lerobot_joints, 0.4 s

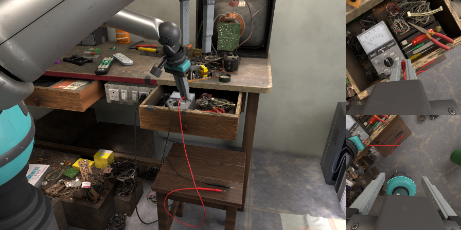R joints 120 5 -104 58 -59 97 -129, 462 12 960, 0 0 -100, 0 -100 0, 80. L joints 98 36 -113 82 80 -66 70, 549 203 737, 32 13 -94, 35 -94 -1, 9. Torso joints 57. Camera 112 -522 1108, 42 78 -47, 88 -48 -2
{"right_j1.pos": 120.2, "right_j2.pos": 5.2, "right_j3.pos": -104.2, "right_j4.pos": 57.8, "right_j5.pos": -58.8, "right_j6.pos": 97.2, "right_j7.pos": -129.1, "right_grip.pos": 100, "left_j1.pos": 98.2, "left_j2.pos": 36.4, "left_j3.pos": -112.6, "left_j4.pos": 82.2, "left_j5.pos": 79.7, "left_j6.pos": -66.1, "left_j7.pos": 70.1, "left_grip.pos": 11, "t1.pos": 56.6}

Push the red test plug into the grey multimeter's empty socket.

{"right_j1.pos": 120.3, "right_j2.pos": 5.2, "right_j3.pos": -104.2, "right_j4.pos": 57.8, "right_j5.pos": -58.8, "right_j6.pos": 97.2, "right_j7.pos": -129.1, "right_grip.pos": 100, "left_j1.pos": 96.1, "left_j2.pos": 36.2, "left_j3.pos": -113.0, "left_j4.pos": 81.4, "left_j5.pos": 78.2, "left_j6.pos": -64.4, "left_j7.pos": 70.5, "left_grip.pos": 0, "t1.pos": 56.6}
